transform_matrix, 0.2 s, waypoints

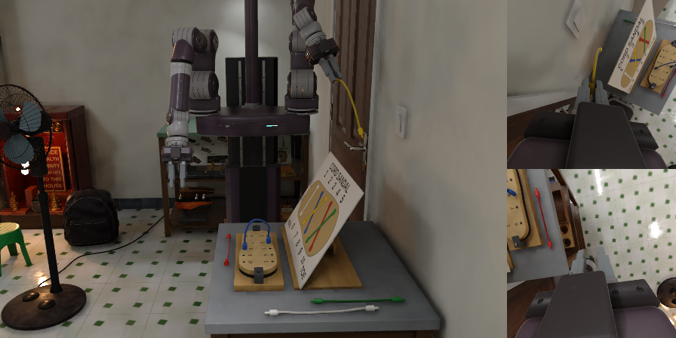R 390 -254 976, 41 0 -91, 0 -100 0, 24. L 333 263 1308, 42 40 -81, 26 -91 -32, 12. Base. Camera 1827 -19 1433, -96 1 -27, 1 100 -1
right matrix: 0.911 -0.003 0.411 0.390 -0.003 -1.000 -0.003 -0.254 0.411 0.002 -0.911 0.976; gripper: 0.024
left matrix: 0.870 0.255 0.423 0.333 0.074 -0.914 0.399 0.263 0.488 -0.316 -0.814 1.308; gripper: 0.012
base: 0.000 0.000 0.000

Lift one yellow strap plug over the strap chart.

right matrix: 0.911 -0.003 0.413 0.389 -0.002 -1.000 -0.003 -0.254 0.413 0.001 -0.911 0.976
left matrix: 0.831 0.154 0.534 0.340 0.006 -0.963 0.270 0.233 0.556 -0.221 -0.801 1.334; gripper: 0.000
